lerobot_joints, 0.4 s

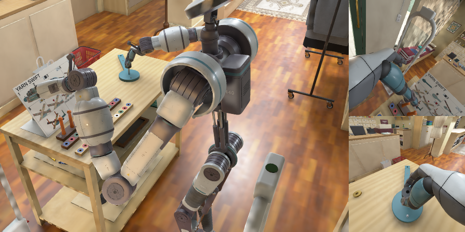R joints 64 63 -73 98 27 -60 119, 767 -436 104, 42 25 -87, 54 -84 2, 34, tips 23 32 153, 30 86 154, 6 87 154. L joints 27 31 6 136 18 -97 95, 619 341 382, 70 -44 -57, -47 -87 10, 119, tips 21 14 152, 30 -130 154, 6 -130 154. Torso joints 561. Base. Camera -439 1159 1182, 38 -70 -61, -88 -48 1
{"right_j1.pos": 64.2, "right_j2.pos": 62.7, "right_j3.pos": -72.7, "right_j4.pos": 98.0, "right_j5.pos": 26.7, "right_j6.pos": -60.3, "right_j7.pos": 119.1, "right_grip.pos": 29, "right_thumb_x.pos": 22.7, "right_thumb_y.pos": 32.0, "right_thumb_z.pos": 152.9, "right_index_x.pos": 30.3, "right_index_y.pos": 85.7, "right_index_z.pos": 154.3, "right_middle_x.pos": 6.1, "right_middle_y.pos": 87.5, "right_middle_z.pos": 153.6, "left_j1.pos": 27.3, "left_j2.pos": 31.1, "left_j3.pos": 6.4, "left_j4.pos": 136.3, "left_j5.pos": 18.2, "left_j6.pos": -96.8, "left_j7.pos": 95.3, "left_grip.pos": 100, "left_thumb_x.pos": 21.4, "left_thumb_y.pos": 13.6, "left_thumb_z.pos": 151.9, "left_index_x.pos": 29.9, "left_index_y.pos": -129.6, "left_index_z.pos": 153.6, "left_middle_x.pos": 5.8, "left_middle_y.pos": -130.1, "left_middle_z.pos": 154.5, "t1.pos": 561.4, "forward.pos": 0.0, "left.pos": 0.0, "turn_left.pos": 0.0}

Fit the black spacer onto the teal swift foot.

{"right_j1.pos": 64.1, "right_j2.pos": 62.8, "right_j3.pos": -72.7, "right_j4.pos": 97.9, "right_j5.pos": 26.8, "right_j6.pos": -60.1, "right_j7.pos": 119.1, "right_grip.pos": 16, "right_thumb_x.pos": 23.4, "right_thumb_y.pos": 61.9, "right_thumb_z.pos": 142.9, "right_index_x.pos": 29.0, "right_index_y.pos": 65.2, "right_index_z.pos": 148.4, "right_middle_x.pos": 6.7, "right_middle_y.pos": 76.1, "right_middle_z.pos": 150.2, "left_j1.pos": 27.5, "left_j2.pos": 31.2, "left_j3.pos": 6.3, "left_j4.pos": 136.3, "left_j5.pos": 18.2, "left_j6.pos": -96.8, "left_j7.pos": 95.3, "left_grip.pos": 100, "left_thumb_x.pos": 21.3, "left_thumb_y.pos": 13.5, "left_thumb_z.pos": 151.9, "left_index_x.pos": 29.9, "left_index_y.pos": -129.6, "left_index_z.pos": 153.6, "left_middle_x.pos": 5.8, "left_middle_y.pos": -130.1, "left_middle_z.pos": 154.5, "t1.pos": 561.2, "forward.pos": 0.0, "left.pos": 0.0, "turn_left.pos": 0.0}
